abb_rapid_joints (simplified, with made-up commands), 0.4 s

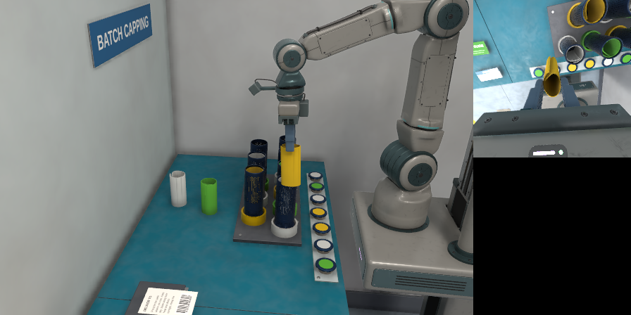R joints -18 -7 -7 118 0 73 15, 372 64 326, -7 1 -100, -6 -100 0, 29. Torso joints 488. Base. Camera 369 1061 756, 13 -89 -43, -99 -14 0
MoveAbsJ [-18.5,-6.6,-7.1,117.8,0.5,72.7,14.6], v10, fine, tool0;
g_MoveTo 29.1;
Set_torso [488.4];
Set_base [0.0,0.0,0.0];

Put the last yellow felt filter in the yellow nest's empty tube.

MoveAbsJ [-11.0,-5.2,-16.3,113.6,-1.5,77.5,-1.1], v300, fine, tool0;
g_MoveTo 25.4;
